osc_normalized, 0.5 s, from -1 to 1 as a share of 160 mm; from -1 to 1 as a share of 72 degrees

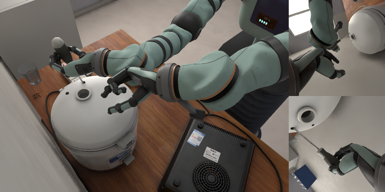R 715 -267 390, -4 -100 -6, 99 -3 -17, 23, tips 12 20 104, 19 56 105, 5 56 105. L 723 -46 427, 85 -25 -47, 28 96 0, 15, tips 13 -20 104, 13 -59 105, 5 -37 62. Camera 834 185 778, -39 -45 -80, -76 65 1

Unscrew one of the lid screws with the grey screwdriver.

[-0.048, -0.002, -0.004, 0.012, -0.024, 0.082, 0.79, 0.000, 0.000, 0.000, 0.000, 0.000, 0.000, 0.000, 0.000, 0.000, 0.001, 0.001, -0.001, 0.000, 0.000, 0.000, 0.63, 0.000, 0.000, 0.000, 0.000, 0.000, 0.000, 0.000, 0.000, 0.000]
